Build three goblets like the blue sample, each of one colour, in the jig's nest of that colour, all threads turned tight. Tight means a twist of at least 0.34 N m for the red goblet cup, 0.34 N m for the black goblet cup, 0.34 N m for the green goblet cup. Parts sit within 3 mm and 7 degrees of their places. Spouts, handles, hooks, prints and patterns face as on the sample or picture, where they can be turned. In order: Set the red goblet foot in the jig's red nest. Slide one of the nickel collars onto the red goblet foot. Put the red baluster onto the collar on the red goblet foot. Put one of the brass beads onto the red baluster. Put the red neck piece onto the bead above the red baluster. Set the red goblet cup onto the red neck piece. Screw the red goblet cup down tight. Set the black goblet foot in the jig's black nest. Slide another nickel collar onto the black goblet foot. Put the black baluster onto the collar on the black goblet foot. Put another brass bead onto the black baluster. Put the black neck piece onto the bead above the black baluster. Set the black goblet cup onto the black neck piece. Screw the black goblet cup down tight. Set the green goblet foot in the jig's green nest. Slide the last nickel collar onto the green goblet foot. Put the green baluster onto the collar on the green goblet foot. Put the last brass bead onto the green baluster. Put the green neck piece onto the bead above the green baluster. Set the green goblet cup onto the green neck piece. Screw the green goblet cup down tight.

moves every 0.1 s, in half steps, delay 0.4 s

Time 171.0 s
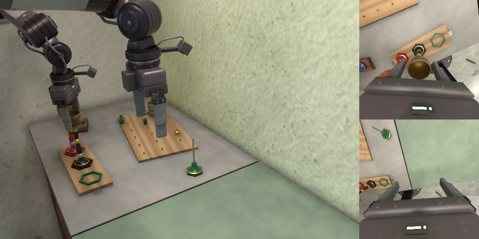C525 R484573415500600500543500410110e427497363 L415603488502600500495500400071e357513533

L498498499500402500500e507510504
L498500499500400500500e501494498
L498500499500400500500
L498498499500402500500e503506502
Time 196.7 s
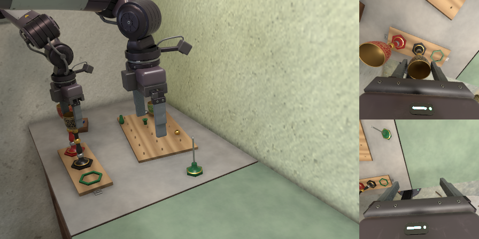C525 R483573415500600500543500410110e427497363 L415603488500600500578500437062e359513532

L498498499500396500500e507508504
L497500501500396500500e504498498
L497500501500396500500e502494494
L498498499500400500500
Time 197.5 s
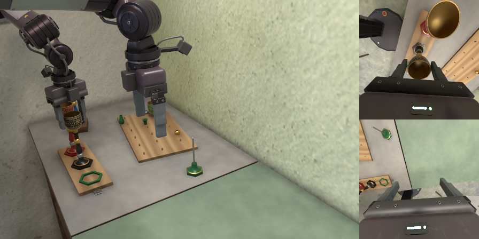C525 R483573415500600500543500410110e427497363 L415603488500600500561500579062e359512532

hold
hold
L498498499500500500484
hold
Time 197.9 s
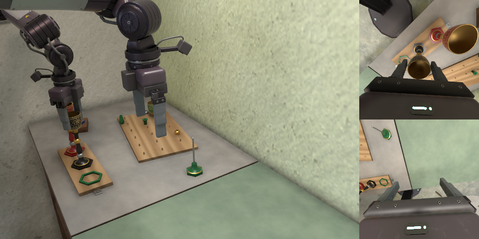C525 R483573415500600500543500410110e427497363 L415603488500600500525500597062e359514533

hold
hold
hold
hold
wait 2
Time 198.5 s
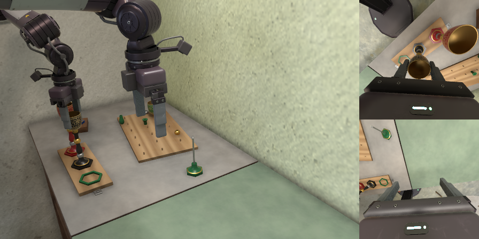C525 R483573415500600500543500410110e427497363 L415603488500600500524500597052e359514533

L497500498500506500500
L497500498500532500500
L496500499498564499500
L497500501498586499500e497488493
L498500499500600500500
L498500499500606500500
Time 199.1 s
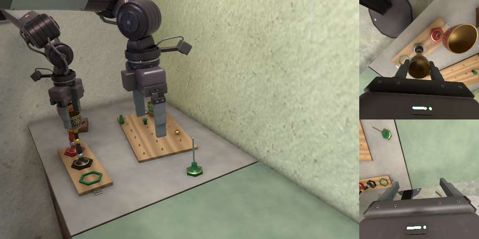C525 R483573415500600500543500410110e427497363 L415603488500600500529500596051e359514533

L498500499500606500500e498484489
L498500499500606500500
L497500501500608500500
L497500501500608500500e499484487
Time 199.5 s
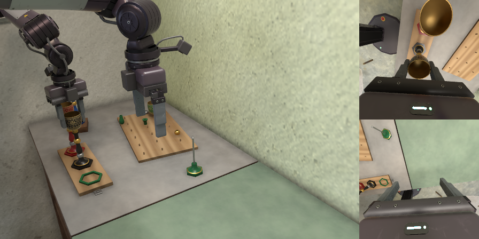C525 R483573415500600500543500410110e427497363 L415603488500600500577500564051e358511532

L498500499500606500500
L498500499500606500500e500482486
L498500499500606500500
L497500501501608498500
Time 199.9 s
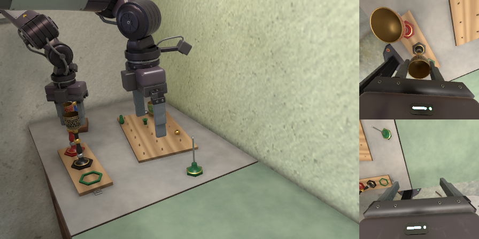C525 R483573415500600500543500410110e427497363 L415603488500600500599500487051e358508530

L497500501501608498500
L498500499500608500500e503496495
L498500499500606500500
L498500499500588500500
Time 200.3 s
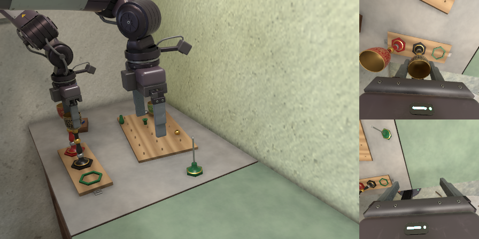C525 R483573415500600500543500410110e427497363 L415603488500600500551500414051e357504527

L498500499500568500500e504502501
L497500498500560500500e506510509
L496500499500556500500
L496500499500536500500
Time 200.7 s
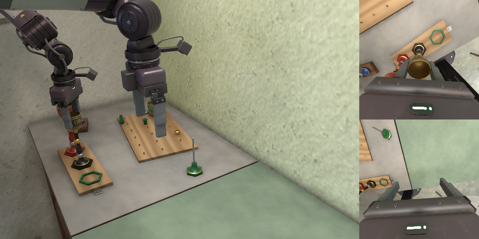C525 R483573415500600500543500410110e427497363 L415603488500600500476500403051e356502525

L498500499500516500500
L498500499
hold
L498500499500506500520
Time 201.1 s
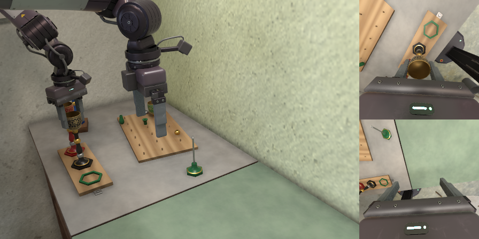C525 R483573415500600500543500410110e427497363 L415603488500600500441500419052e356503526

hold
hold
hold
hold
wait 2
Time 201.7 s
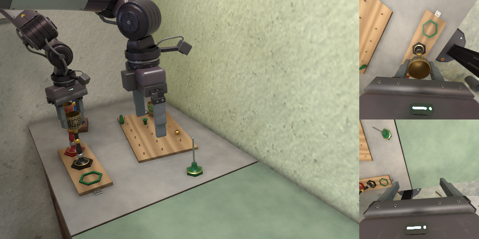C525 R483573415500600500543500410110e427497363 L415603488500600500439500421052e356502526

hold
L497474501500500500480
L501450498
L518438495498496496500
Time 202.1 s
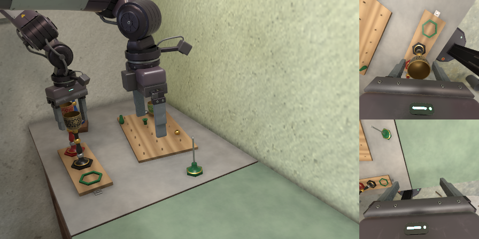C525 R483573415500600500543500410110e427497363 L415604488500600500438500422072e357502525

L540442491496494492500
L571468487492492490500
L596498482489488488500
L606512482490486486500
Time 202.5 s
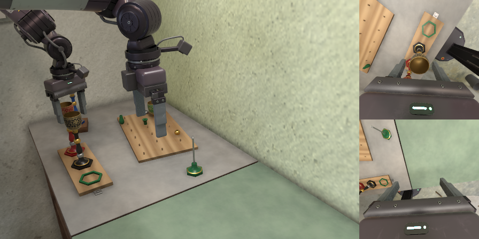C525 R483573415500600500543500410110e427497363 L416596488500600500438500422070e354501525

L609514481491486484500e559522477
L607512480491486482500
L606510482491486482500
L606510482491486482500
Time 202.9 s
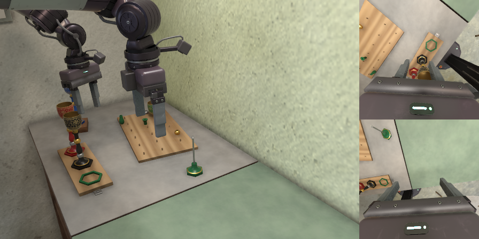C525 R483573415500600500543500410110e427497363 L433591485508599494444499417052e359501522

L608510483491488482500
L608510483492488483500
L608510483493486481500
L608510483494486479500
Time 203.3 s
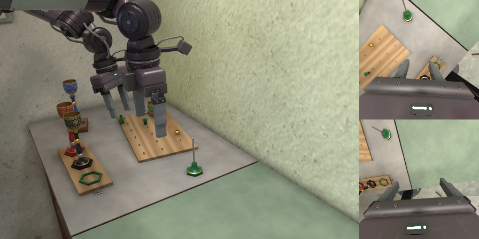C525 R483573415500600500543500410110e427497363 L458594480521597488453500412052e372506517

L606510482493486481500
L604512485493486481500
L595516487495488482500
L567526489497492486500
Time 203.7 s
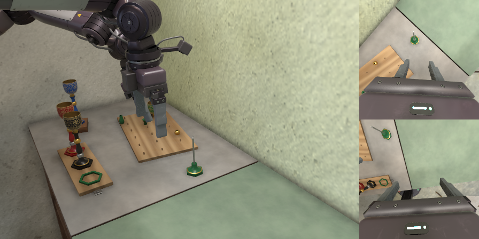C525 R484573415500600500543500410110e427497363 L482597476534593485462500408052e384515510

L535532494497494491500
L512522501499496494500
hold
hold
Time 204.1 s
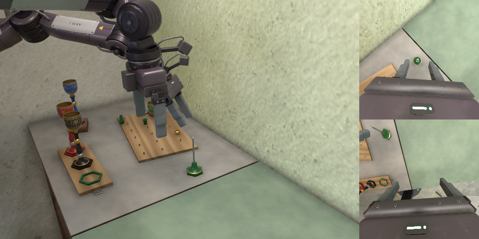C525 R484573415500600500543500410110e427497363 L502599473545588485470500405052e395526498

hold
hold
hold
L496498502
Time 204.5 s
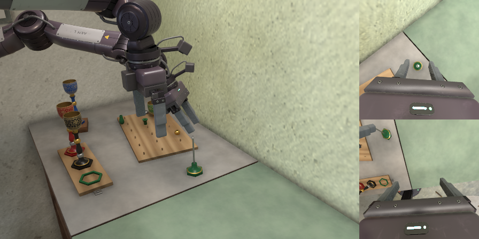C525 R483573415500600500543500410110e427497363 L508604473549586486473500404052e398532495

L495498504
hold
hold
hold
L496518502
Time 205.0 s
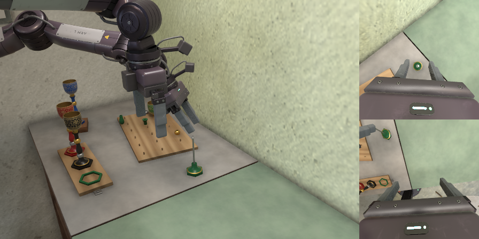C525 R484573415500600500543500410110e427497363 L508604472550586486473500404052e398532495

L496542502
L496562499
L498572499
L496578499
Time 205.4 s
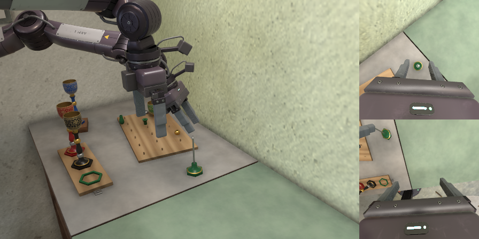C525 R483573415500600500543500410110e427497363 L508604473550586486473500404052e398531495

L496574499
L496566499
L497554501e507554483
L496540502e504548486
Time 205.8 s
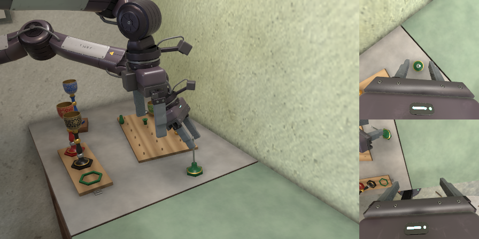C525 R484573415500600500543500410110e427497363 L508619473549586486473500404052e399539495

L494528501e506536487
L494512501
hold
hold
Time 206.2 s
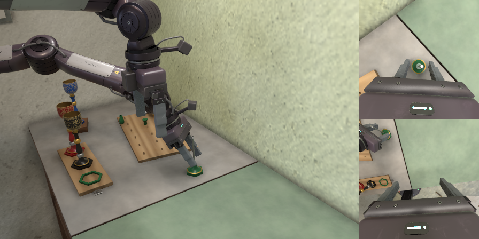C525 R483573415500600500543500410110e427497363 L508633473549586486473500404052e401549493

hold
hold
hold
hold
L494496501
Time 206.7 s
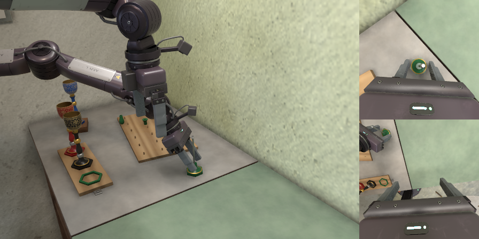C525 R483573415500600500543500410110e427497363 L508636473550586486473500404052e401553493

hold
hold
hold
L496498499500500500460
hold
L494498501
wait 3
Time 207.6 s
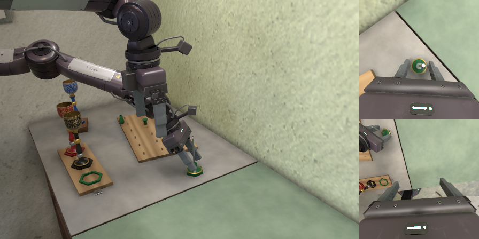C525 R483573415500600500543500410110e427497363 L508636473550586486473500404052e401553493

hold
hold
L496498499500500500495
hold
